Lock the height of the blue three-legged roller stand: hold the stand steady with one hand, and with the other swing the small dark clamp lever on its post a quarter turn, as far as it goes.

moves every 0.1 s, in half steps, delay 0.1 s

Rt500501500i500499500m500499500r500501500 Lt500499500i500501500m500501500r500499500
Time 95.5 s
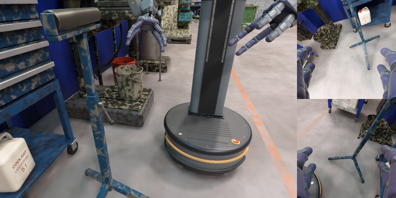C528 R497539475493559419403479493151t522413676i522587676m478587676r478413676e452406525 L578523395422558475503543590151t522588676i522412676m478412676r478588676e724453453

R494502495t500509500i500491500m500491500r500509500 L490500499501500501500t500491500i500509500m500509500r500491500
R486506485499502499500t500512500i500488500m500488500r500512500 L474498499503502503500t500488500i500512500m500512500r500488500
R473512470500502497500t500511500i500489500m500489500r500511500 L449496497507502504500t500489500i500511500m500511500r500489500
R459518456500504494500t500508499i500490499m500490499r500510499 L426496493510502506500t500492500i500511500m500511500r500489500
R449522443498504493500t500505500i500489500m500489500r500511500 L408496493512504508500t500495500i500511500m500511500r500489500
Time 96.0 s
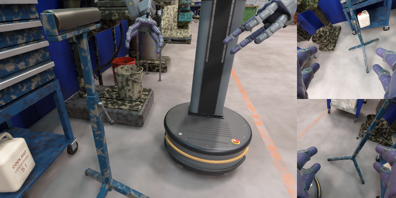C528 R492541470493558419402480494130t522425676i522575676m478575676r478425676e452406525 L570522395420556478503540592131t522575676i522425676m478425676r478575676e720457451

R446524441498504493500t500505500i500489500m500489500r500511500 L398494492515504508500t500495500i500511500m500511500r500489500
R443526438500504494500t500506500i500488500m500488500r500512500 L393494493515504508500t500494500i500511500m500511500r500489500
R444526437500506494500t500508500i500489500m500489500r500511500 L395494495513504509500t500493500i500511500m500511500r500489500
R445526438500506494500t500508500i500489500m500489500r500511500 L396496493513504509500t500492500i500511500m500511500r500489500e418530454
R445526438500504494500t500508500i500488500m500488500r500512500 L396496493513504509500t500492500i500512500m500512500r500488500
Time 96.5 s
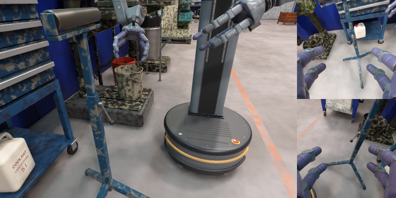C528 R477548452493557418401486499103t522435676i522558676m478558676r478442676e452410526 L541521393415551488504528596105t522565676i522441676m478441676r478559676e700472439

R445526435498504493500t500509500i500488500m500488500r500512500 L395496492515504510500t500491500i500512500m500512500r500488500
R448528435498506493500t500509500i500489500m500489500r500511500 L393498493516504509500t500491500i500512500m500512500r500488500
R448528435500506494500t500509500i500495500m500495500r500505500 L395498492515504508500t500491500i500512500m500512500r500488500
R448530435501506493500t500509500i500496500m500496500r500504500 L395500495513504509500t500491500i500505500m500505500r500495500
R451530435501506493500t500506500i500499500m500499500r500501500 L395502495513504509500t500489500i500505500m500505500r500495500
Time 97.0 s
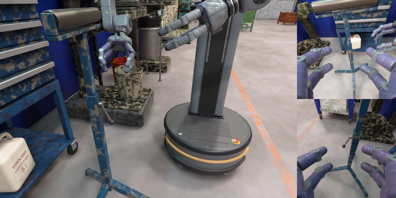C528 R462556434492556418400493504076t522449676i522544676m478544676r478456676e452420528 L511520392410544499506515599074t522552676i522459676m478459676r478541676e674476427

R455530433500506494500t500508499i500485497m500485497r500515497 L398504495513504509500t500488500i500504500m500504500r500496500e400486467
R459532434500504494500t500503500i500499500m500499500r500501500 L401506494513502509500t500498500i500502500m500502500r500498500e404482473
R464532438500504494500t500504500i500496500m500496500r500504500 L408508495513502509500t500492498i500516497m500516497r500484497e403486486
R473526449498504496500i500506501m500506501r500494501 L426510499510502506500t500495500i500501500m500501500r500499500
R488520465500504497500 L450510499507502504500t500488498i500513497m500513497r500487497
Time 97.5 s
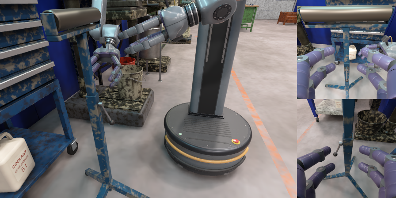C528 R451565416492556417400499508062t522457676i522538676m478538676r478462676e455436526 L483521391407535508509503600053t522540675i522468675m478468675r478532675e647473420

R498510482 L474508499t500499501i500494501m500494501r500506501
R500502492i500502500m500502500
hold
hold
L500500500
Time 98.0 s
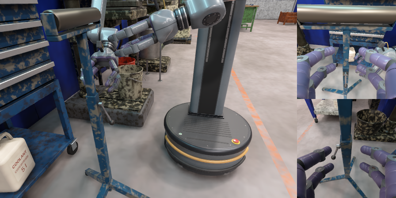C528 R450567412492556417400500510064t522458676i522541676m478541676r478459676e457441525 L478523391407534509510500600053t522536676i522464676m478464676r478536676e638473421

R499502501 L500502500
R501508501e500508500 L500508500e500510500
R503518500e499518499 L500518500e500520500
R500526500e500528500 L500528500e501530499
R497534500e499534501 L500536500e501536499
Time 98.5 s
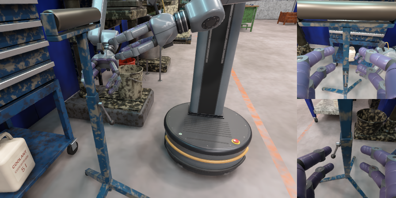C528 R450570412492556417400500510065t522458676i522542676m478542676r478459676e457443524 L478526391407534509510500600053t522536676i522464676m478464676r478536676e638476421

R501544501e500542500 L500544500e500542500
R501550499e501550499 L500548500e497546503
R500554500e504552498 L500552500e497548506
R500546500e501546499 L501548499e497544503
R501540501e500540500 L500542500e500540500
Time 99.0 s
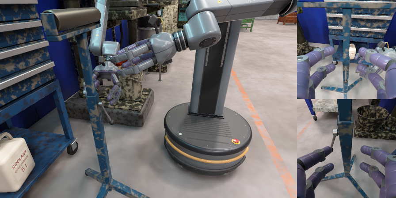C528 R450584412492556417400500510065t522458676i522542676m478542676r478459676e457456524 L477539391407534509510500600053t522536676i522464676m478464676r478536676e638487422

R501540501e500540500 L501538501e501540499
R500542500e500542500 L501540501e501542501
R500542500e500542500 L501542499e499542501
R500540500e500540500 L500540500e500540500
R500536500e499538501 L500538500e501538499
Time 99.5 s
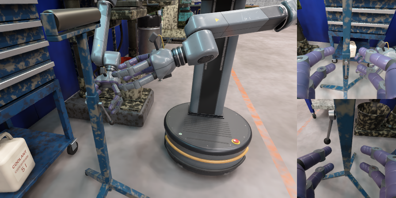C528 R450596413492556417400500510065t522458676i522542676m478542676r478459676e457470524 L477551391407534509510500600053t522536676i522464676m478464676r478536676e638501422

R500538500e499540501 L500540500e500540500
R501542501e500542500 L501542501e500542500
R500540500e500540500 L501540501e501540499
R500540500e500540500 L500540500e500540500
R501540501e500540500 L500540500e499542501
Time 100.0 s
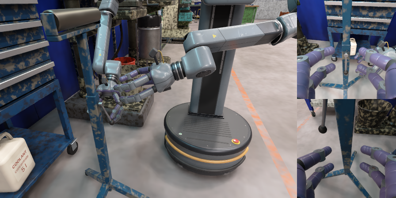C528 R450606412492556417400500510065t522458676i522542676m478542676r478459676e457479524 L478562391407534509510500600054t522536676i522464676m478464676r478536676e638510422

R500540500e500542500 L500540500e500542500
R500540500e500540500 L500538500e501540499
R500542500e500542500 L500540500e500540500
R500538500e500540500 L501538499e500540500
R501540501e500540500 L500540500e500540500
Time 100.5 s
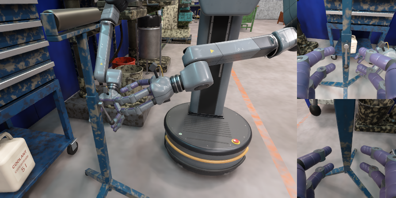C528 R450619413492556417400500510065t522458676i522542676m478542676r478459676e457492524 L477574391407534509510500600054t522536676i522464676m478464676r478536676e638524422

R500540500e500540500 L500540500e500540500
R500538500e500540500 L501540501e500540500
R500536500e499536501 L501536501e501538499
R500530500e497532503 L500530500e503536497
R500522500e496524502 L500522500e504532496
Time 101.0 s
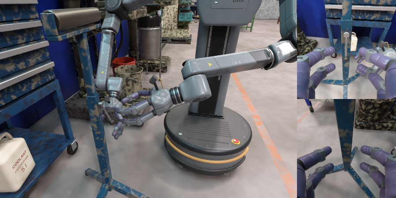C528 R450628413492556418400500510065t522458676i522542676m478542676r478459676e457501524 L478584391407534509510500600054t522536676i522464676m478464676r478536676e638533422

R500512500e497514500 L500512500e503518497
L501504499
hold
hold
hold
hold
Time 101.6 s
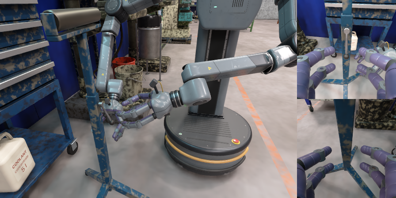C528 R450631413492556418400500510065t522458676i522542676m478542676r478459676e457504525 L478586391407534509510500600054t522536676i522464676m478464676r478536676e638537421

R499512483t500505500i500495500m500495500r500505500 L487504502t500494500i500505500m500505500r500495500
R498522466 L473510503
R496532453t500505500 L459516504t500494500
R494538447501500499500t500505500i500495500m500495500r500505500 L453518504t500494500i500505500m500505500r500495500
R494536447t500505500i500495500m500495500r500505500 L458516505503500500500t500494500i500505500m500505500r500495500
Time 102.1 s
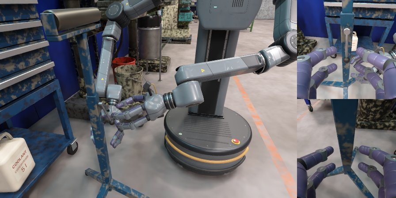C528 R449637403492556417400500509054t522463676i522537676m478537676r478464676e459513518 L469589392406534509510500599041t522529676i522469676m478469676r478531676e628537424

R495530455t500505500 L465514503t500494500
R498520469t500505500i500495500m500495500r500505500 L475510501t500494500i500505500m500505500r500495500
R499512480t500505500i500495500m500495500r500505500 L485506502t500494500i500505500m500505500r500495500
R498506490t500505500 L493504502t500494500
Rt500505500i500496500m500496500r500504500 Lt500494500i500505500m500505500r500495500
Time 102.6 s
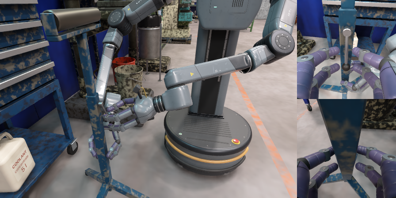C528 R448643395492556417400500509040t522471676i522530676m478530676r478470676e462519511 L463591393406534510510499599026t522521676i522476676m478476676r478524676e620536428

Rt500505500i500496500m500496500r500504500 Lt500494500i500505500m500505500r500495500
Rt500505500i500496500m500496500r500504500 Lt500494500
Rt500500499i500496500m500495500r500504500 Lt500494500i500505500m500505500r500495500
Rt500502500i500499500m500499500r500501500 Lt500494500i500505500m500499500r500495500
Rt500508497i500491497m500491497r500509497 Lt500494500m500499500r500500501
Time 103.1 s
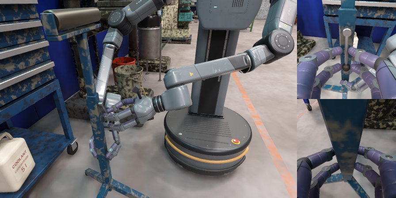C528 R448643395492556418400500510034t522474676i522526676m478527676r478474676e462519511 L463591393407534510510499600009t522511677i522483676m478480676r478518676e620536428

Rt500514496i500483494m500483494r500517494 Lt500500499i500505500r500501499
Rt500518493i500477491m500477491r500523491 Li500505500r500501500
Rt500517494i500478492r500522492 L500500497i500505500
Li500505500
Lt500493498i500506497m500509497r500492497
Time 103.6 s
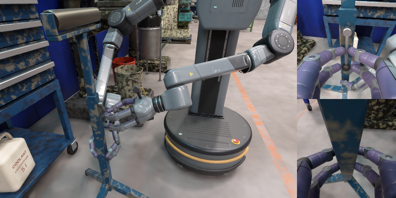C528 R448643395492556418400500509030t522476676i522525675m478525675r478476675e462519511 L463591392407534510510499600005t522512676i522488676m478479676r478520676e620536428

L501498499494500500500t500487495i500514493m500517494r500483493
L500498494487500502500t500483492i500520489m500523490r500476489
L499498489479500503500i500521490
L499498483468498503500i500520490m500519492e507498493
L499496480462498504500m500518492r500477490e508496491
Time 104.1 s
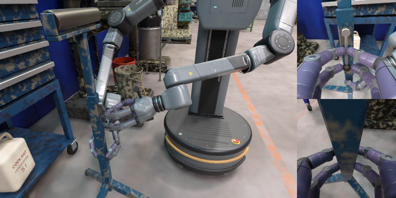C528 R448643395492556418400500510030t522476676i522525675m478525675r478476675e462519511 L463591391406534504510515598001t522509675i522489675m478483675r478519676e621536427

L499494480461500505500r500476490e507498495
L499492480461500505500
L499492480462498504500
L499490483462498504500
L499490483463500505500
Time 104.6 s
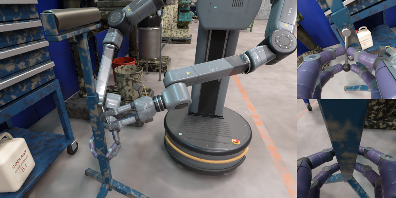C528 R448643395492556418400500509030t522476676i522525675m478525675r478476675e462519511 L462590386405530493509549587001t522509675i522489675m478483675r478518676e622537427

L498488485462500506500
L499486486461498505500
L498486487463498505500
L499486489463500505500
L499484489461500505500
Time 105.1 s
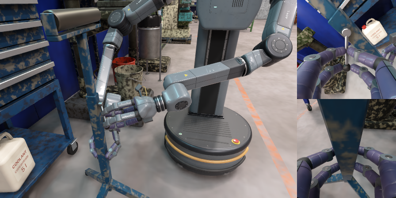C528 R448643395492556418400500509030t522476676i522525675m478525675r478476675e462519511 L462587382404522484507577564001t522510675i522490675m478483675r478518676e622540432

L498484490463498505500
L500484492463498505500
L498482493462498506500
L500482494463500505500
L500482494463500505500
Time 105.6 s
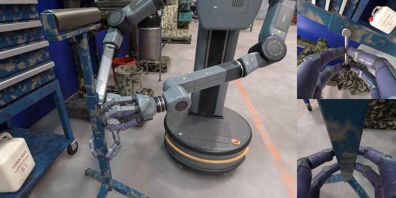C528 R448643395492556418400500509030t522476676i522525675m478525675r478476675e462519511 L462583380403513478504593536001t522510675i522490675m478483675r478518676e621543436

L500482497462498506500
L500482497463498505500
L500480500465500503500
L500482500466500505500
L499486501472500504500
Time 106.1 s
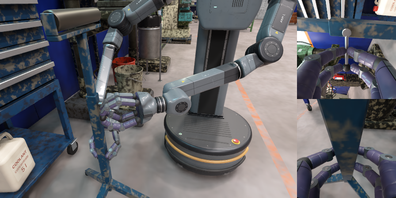C528 R448643395492556418400500509030t522476676i522525675m478525675r478476675e462519511 L462577379403500476500600498000t522510675i522490675m478483675r478518676e619544439

L500490503480500504500
L500488503487500502500t500486494i500519491m500516493
hold
Lt500491496i500515493m500513495r500473488
hold
hold
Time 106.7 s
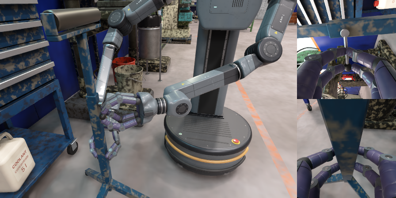C528 R448643395492556418400500509030t522476676i522525675m478525675r478476675e462519511 L462577379403497476500599489000t522506674i522492674m478487673r478521677e619544439

Rt500508498i500489497m500489497r500511497 L496488499496498502500t500495498i500508497m500506498r500486495
Rt500501500i500499500m500499500r500501500 L496488499493498502500t500499500i500501500m500500499r500499500
Rt500499500i500501500m500501500r500499500 Lt500501500i500498500m500498500r500501500
Rt500498500i500503500m500503500r500498500 Lt500502500i500497500m500496500r500501500
Rt500497500i500504500m500504500r500497500 Lt500503499i500495500m500495500r500501499
R500500503t500492500i500508500m500508500r500492500 L497492500t500511500i500490501m500490501r500504499
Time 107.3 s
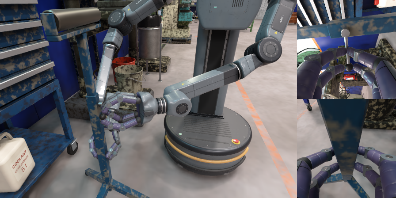C528 R448643395492556418400500510035t522473676i522527676m478528676r478473676e462519511 L462576379403496476500599486000t522509674i522491674m478485673r478527678e619544439

R502496513t500483499i500516500m500516500r500483500 L507494504t500523501i500481502m500482502r500512498
R504490525t500477499i500522500m500522500r500477500 L524500506t500534501i500474502m500474502r500520497
R507484546t500474500i500527500m500527500r500474500 L549506511t500534500i500470501m500470502r500529496
R506478562t500476500i500526500m500526500r500474500 L566506516t500527500i500470500m500470501r500527499
R510474573 L576506520t500522500i500470500m500470500r500524500
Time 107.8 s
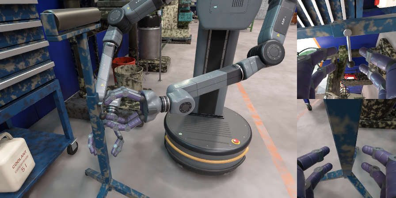C528 R449640403492557418400500510090t522445676i522554676m478554676r478447676e460514519 L470576381403496475500599486068t522548675i522460676m478455676r478551675e630550442

R509472577 L582504519t500516501i500477500r500514501
R509474575 L579506520m500490500r500505501
R508476566m500501500 L570504517m500499500
R507482552 L552504514r500498500
R503488535 L533502508
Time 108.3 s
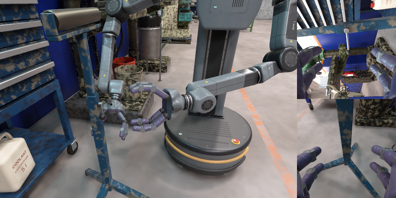C528 R451634421492557418400500510114t522433676i522567676m478567676r478433676e457504526 L489577386403496475500599486114t522567676i522434676m478432676r478569676e648555447

R501496517 L516502503
hold
hold
R500498500
hold
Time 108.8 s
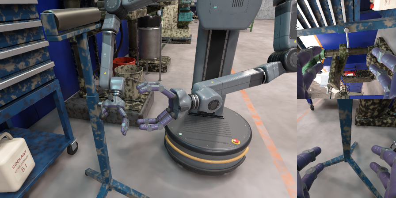C528 R451632426492556418400500510114t522433676i522567676m478567676r478433676e456500528 L493577387403496475499599486115t522567676i522433676m478433676r478567676e653556447

hold
hold
hold
hold
hold
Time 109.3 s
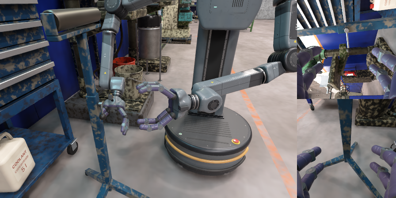C528 R451632426492556418400500510114t522433676i522567676m478567676r478433676e456500528 L493577387403496475499599486115t522567676i522433676m478433676r478567676e653556447

hold
hold
hold
hold
hold
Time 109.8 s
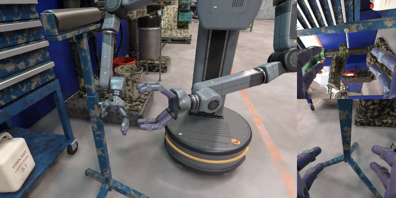C528 R451632426492556418400500510114t522433676i522567676m478567676r478433676e456500528 L493577387403496475499599486115t522567676i522433676m478433676r478567676e653556447

done
